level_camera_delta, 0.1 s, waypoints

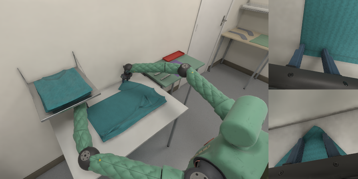R -97 970 1208, -21 94 27, 79 0 61, 44. L -417 974 803, 0 100 -1, 61 -1 -79, 41. Base. Camera 990, 0 67 74, 100 0 0

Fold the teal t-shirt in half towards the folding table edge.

R500506500 L500506500501500500500
